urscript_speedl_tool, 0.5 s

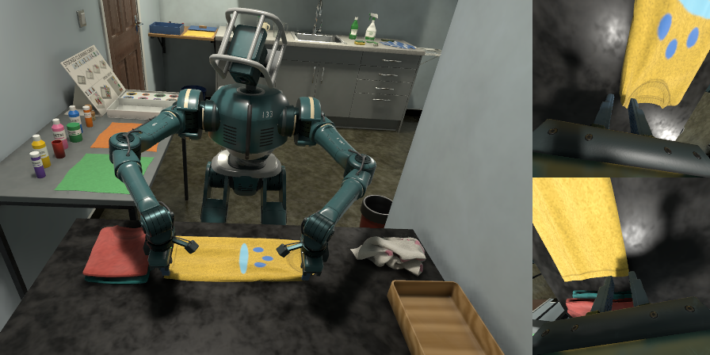R -222 746 709, -1 97 25, 3 25 -97, 27. L 170 745 719, -1 97 25, -2 -25 97, 27. Base. Camera 1540, 4 52 85, 100 -8 0

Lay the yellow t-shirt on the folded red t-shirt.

speedl(in_tool([0.018, -0.061, -0.067, -0.29, 0.01, 0.00]), a=5) # right
rq_move(158) # right
speedl(in_tool([0.019, 0.060, -0.068, 0.31, 0.00, 0.00]), a=5) # left
rq_move(157) # left
set_base([0.000, 0.000, 0.000])
